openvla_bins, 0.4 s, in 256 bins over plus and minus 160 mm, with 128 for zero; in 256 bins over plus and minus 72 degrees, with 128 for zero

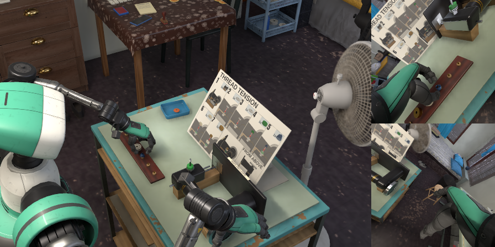R 117 268 1033, -1 76 65, 87 -32 38, 96, tips 15 -12 123, 21 106 124, 4 106 125, -13 107 122, -28 104 102. L -167 104 1677, 0 77 64, -98 11 -14, 27, tips 15 -26 124, 24 -67 125, 6 -68 125, -10 -40 66, -22 -39 60. Base. Camera 1222, 0 -76 -65

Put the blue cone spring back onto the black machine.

128 128 128 128 128 128 255 128 128 128 128 128 128 128 128 128 128 128 128 128 128 128 128 137 135 129 127 128 44 128 124 128 128 133 128 128 134 128 128 128 128 128 128 128 128 128 128
